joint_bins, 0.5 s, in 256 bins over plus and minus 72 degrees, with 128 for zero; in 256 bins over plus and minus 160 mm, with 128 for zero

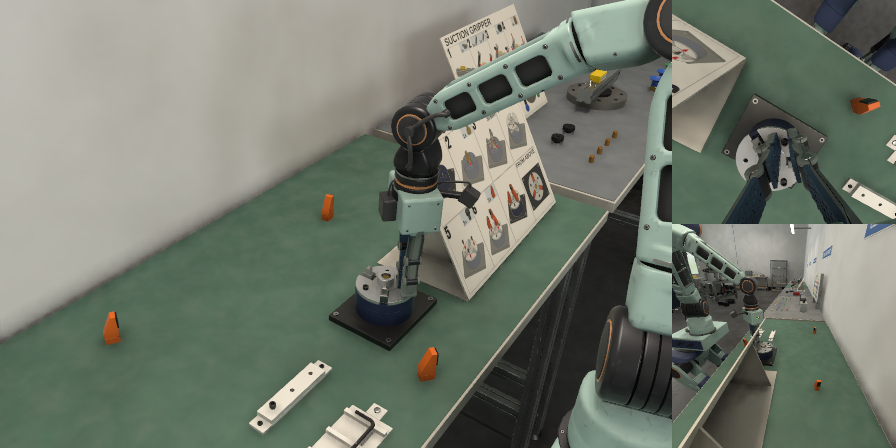R joints 73 23 67 119 153 -54 142, 409 -109 934, 1 0 -100, -73 69 0, 13. Torso joints 294. Base. Camera -5 614 1573, 51 -67 -54, -79 -61 0

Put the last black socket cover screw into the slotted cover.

137 136 155 125 119 114 112 31 128 128 128 128
